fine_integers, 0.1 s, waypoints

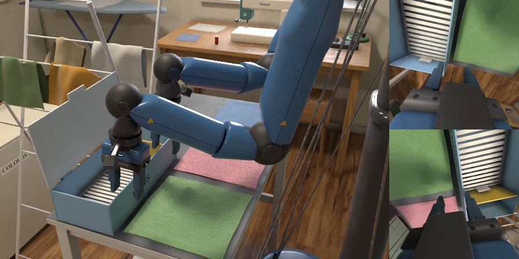R 432 167 117, 8 1 -100, 100 1 8, 50. L 430 374 119, 8 0 -100, -100 -2 -8, 50. Base. Camera -4 1001 679, 34 -81 -48, -92 -38 -1
43183,16706,11708,21731,21908,985,5029,43025,37380,11931,-22008,21609,-864,5029,0,0,0

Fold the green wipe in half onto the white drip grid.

34581,16794,8591,22656,22863,2226,5029,34563,36943,8922,-22433,21963,59,5029,47,59,3
